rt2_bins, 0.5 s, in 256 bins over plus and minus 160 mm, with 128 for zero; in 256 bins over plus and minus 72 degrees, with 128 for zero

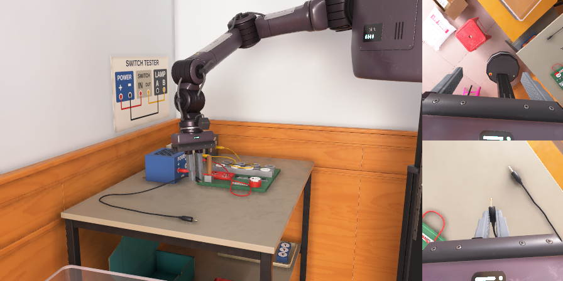R 493 -277 92, -2 16 -99, 98 18 1, 11. L 487 202 523, 0 0 -100, 0 -100 0, 110. Base. Camera 814 724 413, -34 -92 -21, -94 34 0

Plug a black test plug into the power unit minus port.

0 115 86 158 132 118 63 255 128 128 128 128 128 128 0 128 128 128
